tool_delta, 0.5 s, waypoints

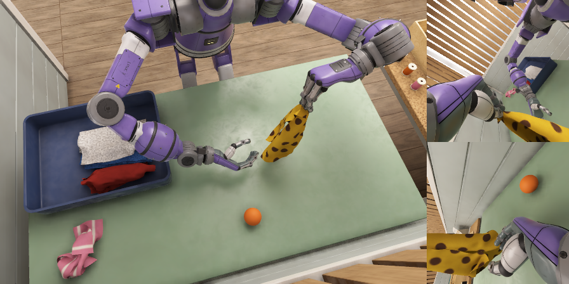R 135 920 342, 82 -5 57, 52 48 -71, 34, tips 15 22 124, 21 71 125, 4 71 125, -13 72 122. L 247 649 370, -30 87 -40, 93 36 8, 0, tips 14 -44 124, 23 -51 126, 3 -48 126, -12 -47 121. Base. Camera 1040, 1 93 37, 100 -1 0

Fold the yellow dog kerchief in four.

R494496508486521528500t500500500m500500500r500500500 L500500500t505472486i496519491m502510495r500500500 B500500500
